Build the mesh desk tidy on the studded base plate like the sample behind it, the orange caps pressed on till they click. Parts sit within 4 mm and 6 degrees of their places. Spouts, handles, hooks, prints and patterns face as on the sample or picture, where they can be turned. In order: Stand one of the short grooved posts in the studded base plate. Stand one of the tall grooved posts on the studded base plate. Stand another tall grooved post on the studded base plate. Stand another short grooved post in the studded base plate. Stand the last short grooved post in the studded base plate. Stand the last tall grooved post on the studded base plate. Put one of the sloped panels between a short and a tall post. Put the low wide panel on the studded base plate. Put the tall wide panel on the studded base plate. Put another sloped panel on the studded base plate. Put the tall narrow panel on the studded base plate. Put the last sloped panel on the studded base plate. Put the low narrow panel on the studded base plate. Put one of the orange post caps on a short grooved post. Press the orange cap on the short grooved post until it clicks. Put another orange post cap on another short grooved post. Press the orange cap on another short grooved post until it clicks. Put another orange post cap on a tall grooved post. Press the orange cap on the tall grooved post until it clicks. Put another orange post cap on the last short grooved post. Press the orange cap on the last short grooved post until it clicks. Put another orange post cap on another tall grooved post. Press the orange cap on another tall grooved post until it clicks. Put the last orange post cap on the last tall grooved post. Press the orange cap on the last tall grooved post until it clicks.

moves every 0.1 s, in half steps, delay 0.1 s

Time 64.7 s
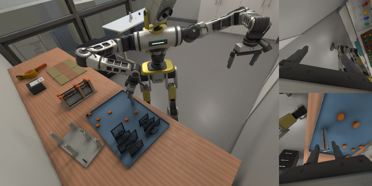C545 R463660407466594507479500402040e414581411 L626622410500600500400500497110e645580478

R500514500
hold
hold
R500498500500500500460
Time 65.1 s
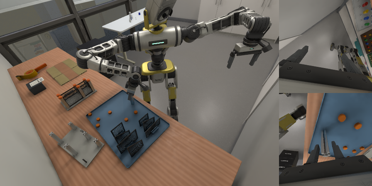C545 R463662407466594507479500402040e415583410 L626622410500600500400500497110e645580478

hold
R500500500
hold
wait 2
R500484500
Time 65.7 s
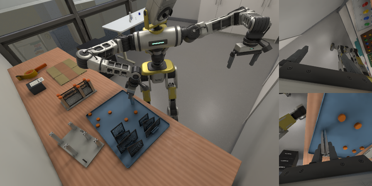C545 R463662407466594507479500402020e415583410 L626622410500600500400500497110e645580478

R494466495500498500500e493476511
R480454480500492500500
R461448464502486500500
R440446449500480500500
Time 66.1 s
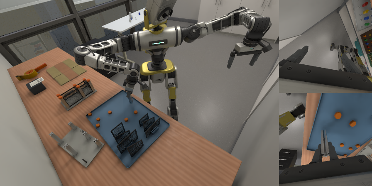C545 R460655404466594506483500402020e413580413 L626622410500600500400500497110e645580478

R427450437500476500500
R422456431500474500500
R422462427500472502500
R420464427500470502500
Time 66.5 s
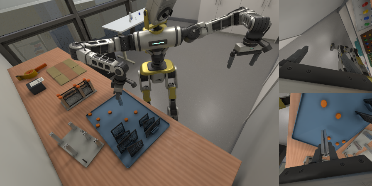C545 R444644391466594500500500400020e403578425 L626622410500600500400500497110e645580478

R420468427500470502500e477498536
R418470427498470500500
R418472427498470500500
R418474427500470502500
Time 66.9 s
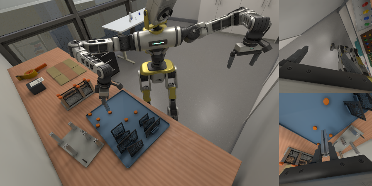C545 R427638375467594493522500402020e398578432 L626622410500600500400500497110e645581478

R420474427500470502500
R420476427500470500500
R418478425500470500500
R418480425500470502500
